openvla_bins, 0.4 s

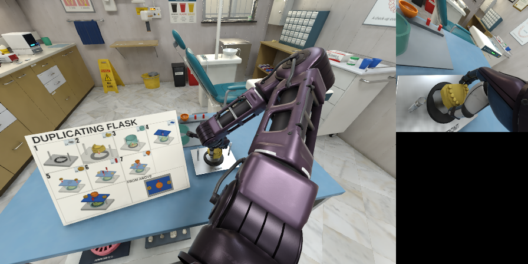R 77 80 610, 1 75 66, 57 -55 61, 55, tips 13 6 105, 20 72 106, 5 76 105, -9 36 47, -18 35 43. Base. Head -57 41. Camera 529, 0 -75 -66

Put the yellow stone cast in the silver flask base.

127 131 131 128 126 126 128 128 128 128 128 128 128 128 128 128 128 128 128 128 128 128 128 128 128 128 128
